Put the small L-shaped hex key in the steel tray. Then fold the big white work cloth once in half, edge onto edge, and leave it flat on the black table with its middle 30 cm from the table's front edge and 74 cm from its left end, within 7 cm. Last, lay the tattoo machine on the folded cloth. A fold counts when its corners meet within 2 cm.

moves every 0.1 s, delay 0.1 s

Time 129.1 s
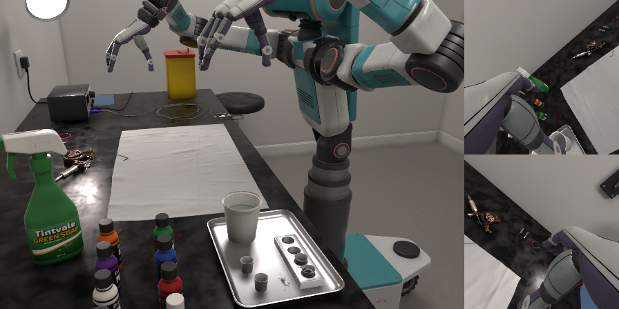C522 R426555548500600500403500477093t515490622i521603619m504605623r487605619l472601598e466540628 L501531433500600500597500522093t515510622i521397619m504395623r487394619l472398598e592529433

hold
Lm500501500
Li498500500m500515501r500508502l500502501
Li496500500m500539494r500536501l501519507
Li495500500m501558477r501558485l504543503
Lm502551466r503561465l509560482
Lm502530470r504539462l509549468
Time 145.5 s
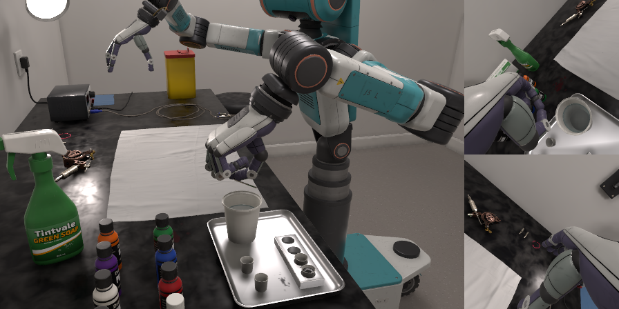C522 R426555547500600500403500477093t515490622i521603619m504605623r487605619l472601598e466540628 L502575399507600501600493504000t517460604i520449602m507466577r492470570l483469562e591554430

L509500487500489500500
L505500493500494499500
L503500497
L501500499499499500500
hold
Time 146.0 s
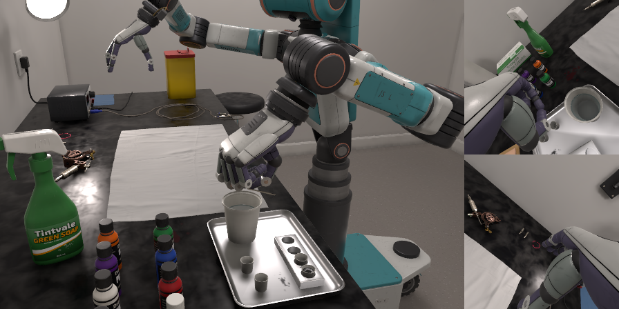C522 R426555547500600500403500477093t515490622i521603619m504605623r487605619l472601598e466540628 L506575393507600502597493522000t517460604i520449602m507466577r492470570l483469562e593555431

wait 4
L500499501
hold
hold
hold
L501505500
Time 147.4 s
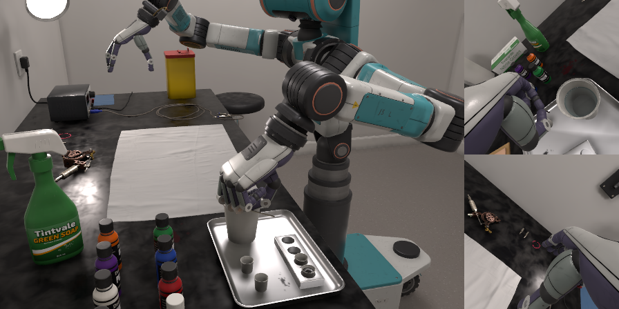C522 R426555547500600500403500477093t515490622i521603619m504605623r487605619l472601598e466540628 L506589394507600502597493522000t517460604i520449602m507466577r492470570l483469562e597558432

L501534500
L500528500
L500522501
L500516500
L500511500
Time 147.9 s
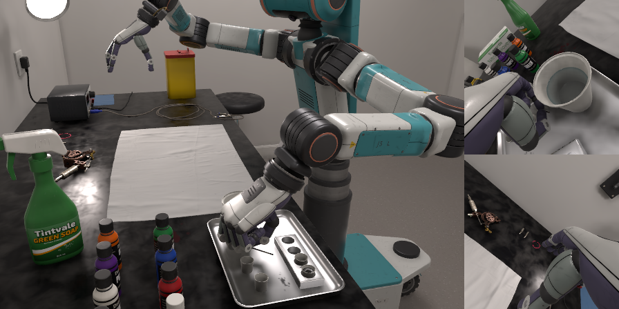C522 R426556547500600500403500477093t515490622i521603619m504605623r487605619l472601598e466540628 L506603394507600502597493522000t517460604i520449602m507466577r492470570l483469562e599561433

L501508500
L501505501
Li500501499m500500503r500500501l500500502
Lt500499500i499498500m500499506r500499503
Lt500502500i499496501m500498507l500500502
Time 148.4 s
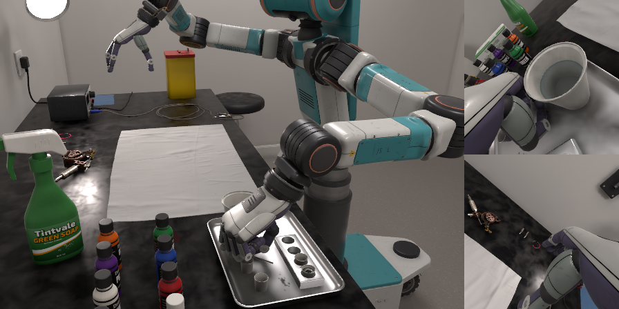C522 R426555547500600500403500477093t515490622i521603619m504605623r487605619l472601598e466540628 L506606394507600502597493522000t517460604i520448602m507466580r492470571l483469563e599561433

Lt500506502i499493502m500498506r499499503l500500502
Lt500509501i499491502r499499503l500500502
Lt501509500i499492502m499499503l500499502
Lt500505499i499495501r500500502l500499502
Lt500501499r500500502l500499502
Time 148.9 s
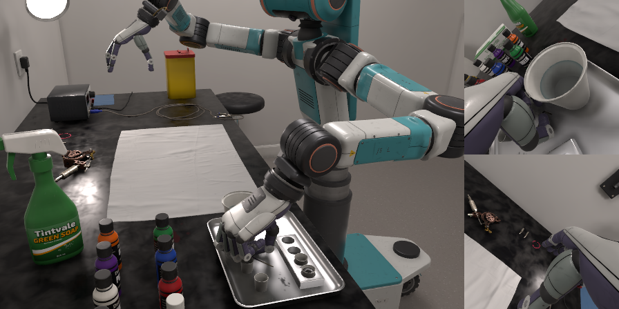C522 R426555547500600500403500477093t515490622i521603619m504605623r487605619l472601598e466540628 L506606394507600502597493522003t518469604i519438605m506464586r491469575l482469566e599561433

Lt500498500i499498500l500499502
Lr500500502l500499504
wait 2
L500495500
L500489500l500500501
L500482500
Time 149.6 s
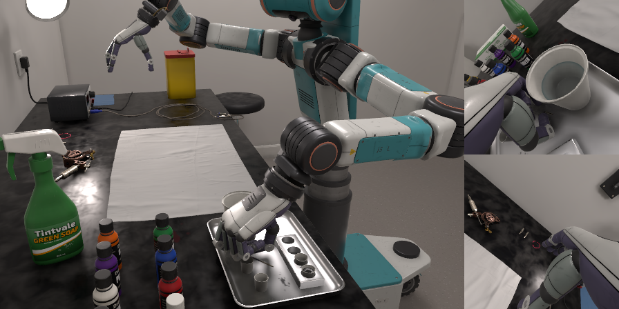C522 R426555547500600500403500477093t515490622i521603619m504605623r487605619l472601598e466540628 L506605394507600502597493522003t518468604i518436605m506464587r491469579l482468570e599561433

L500475500
L500465500e494499498
L500456500
L500454500
L500458500
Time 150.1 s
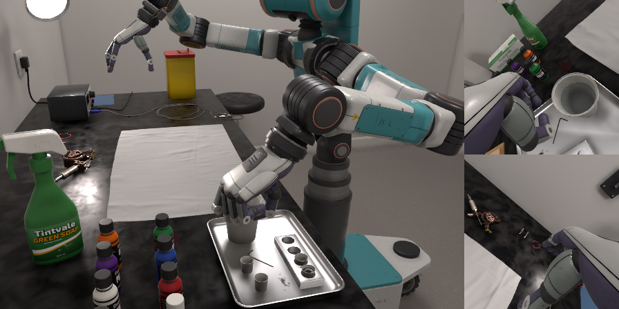C522 R426555547500600500403500477093t515490622i521603619m504605623r487605619l472601598e466540628 L506587394506600502597493522003t518468604i518436605m506464587r491469579l482468570e597559432

L500470500
L500482500
L500491500
hold
hold
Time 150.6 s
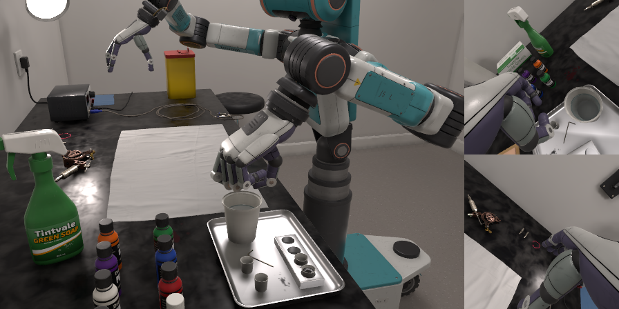C522 R426555547500600500403500477093t515490622i521603619m504605623r487605619l472601598e466540628 L506575394507600502597493522003t518468604i518436605m506464587r491469579l482468570e593555431

L501500500
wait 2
Lt500501501i500499502m500500501
Lt500508508i499491510m500495508r500499505l500499502
Lt501520514i500476515m498475528r498489525l499496513
Lt499533516i500467512m498456533r496466540l494475531
Lt499533510i504473505m498444525r494439535l490447531
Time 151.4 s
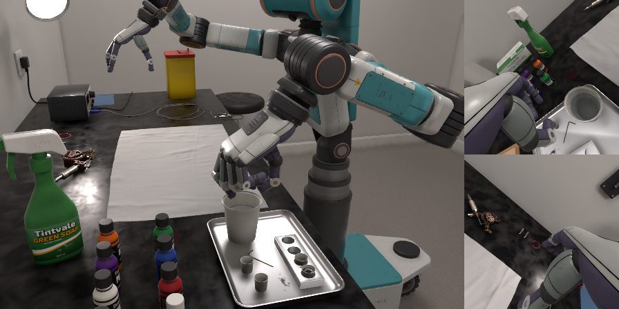C522 R426555547500600500403500477093t515490622i521603619m504605623r487605619l472601598e466540628 L506575394507600502597493522030t518480615i517420618m505451606r491464594l481466578e594555431

Lt498523504i504485500m500460512r497442518l492441516
Lt498511500i503493498m500475501r501461502l494458500
Li501496499m500487499r502484497l500481494
Lm500492499r501491497l500490495
R501500501t500503500i500497501m500497500r500497500l500498501 L499499501t499496500i500502501m500504500r500499499l501504502
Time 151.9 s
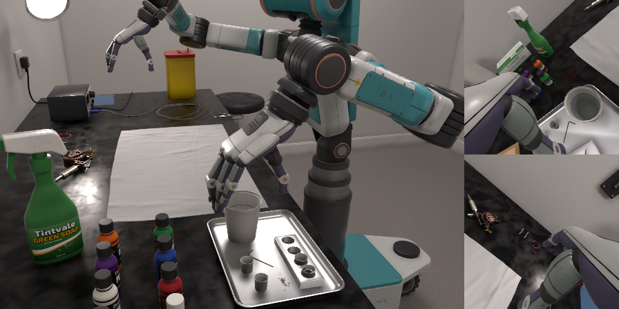C522 R426555547500600500403500477093t515490622i521603619m504605623r487605619l472601598e466540628 L506575394507600502597493522093t515509622i521397619m504397623r487399620l472403601e594555431

R502501501t500507500i500494502m500493500r500493500l500495503 L498499503t500492500i500506502m500510500r500504499l500509504
R505504502t500510500i500491503m500490500r500490500l500493504 L496500508500501500500t500489500i500509503m500512500r500509500l500509504
R508506503t500511500i500490503m500489500r500489500l500493503 L493500512t500489500i500510503m500511500r500511500l500507503
R511509505500500499500t500511500i500490502m500489500r500489500l501493503 L489500516t500489500i500511502m500510500r500511500l500507502
R513511507t500511500i500489501m500489500r500489500l501493503 L486500521500501500500t500489500i500511501m500511500r500511500l500509502
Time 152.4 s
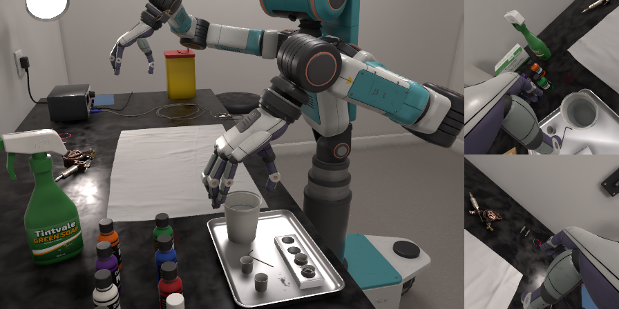C522 R429558549500600500403500477076t515502622i521593622m504594623r488593620l472594602e466541630 L503575398507600502597493521073t515497622i521407622m504410623r487407620l472412605e593555431

R516514508500500498500t500510500i500489501m500489500r500489500l500494502 L484500524t500491500i500511501m500511500r500511500l501510502
R519517508501501498500t500507500i500489500m500489500r500489500l500493502 L482500527500501500500t500493500i500510500m500511500r500511500
R519518509501501498500t500506500i500489500m500489500r500489500l500492502 L481500528500501500500t500494500i500510500m500511500r500511500l500506501
R520518509t500505500i500490500m500489500r500489500 L481500527500501501500t500494500i500510500m500505500r500511500l500507501
R520518509500500498500t500506500i500495500m500495500r500495500l500494502 L481500528t500493500i500505500m500505500r500505500
